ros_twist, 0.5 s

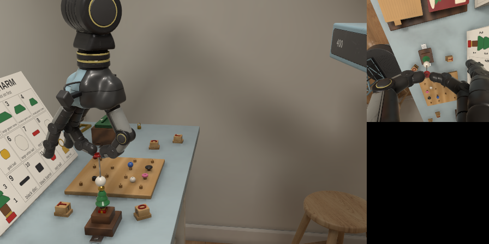R 682 102 969, 3 -1 -100, 94 -35 4, 9, tips 0 -19 158, 30 98 175, 0 13 160, -30 97 175. Base. Camera 482 778 1261, 4 -95 -31, -100 -4 0

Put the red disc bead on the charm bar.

twist: {linear: {x: 0.000, y: -0.001, z: -0.010}, angular: {x: 0.00, y: 0.00, z: 0.00}}
gripper: {position: 0.000}
thumb: {thumb_x: 0.000, thumb_y: 0.000, thumb_z: 0.000}
index: {index_x: 0.000, index_y: 0.000, index_z: 0.000}
middle: {middle_x: 0.000, middle_y: 0.000, middle_z: 0.000}
ring: {ring_x: 0.000, ring_y: 0.000, ring_z: 0.000}
cmd_vel: {linear: {x: 0.000, y: 0.000}, angular: {z: 0.000}}
